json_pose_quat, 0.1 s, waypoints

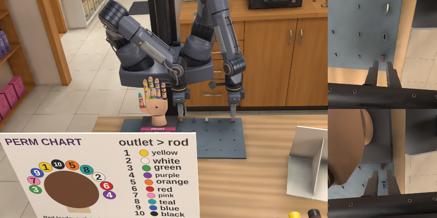R 390 58 864, 0 0 -100, -99 11 0, 16. L 415 278 863, 0 0 -100, -99 11 0, 16. Camera 1580 64 1737, -81 -5 -58, 0 100 -9
{"right": {"position": [0.390, 0.058, 0.864], "rotation": [0.001, -0.667, 0.745, -0.002], "gripper": 0.016}, "left": {"position": [0.415, 0.278, 0.863], "rotation": [0.001, 0.667, -0.745, 0.001], "gripper": 0.016}}

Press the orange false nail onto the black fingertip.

{"right": {"position": [0.389, 0.058, 0.836], "rotation": [0.001, -0.670, 0.742, -0.001]}, "left": {"position": [0.414, 0.278, 0.863]}}
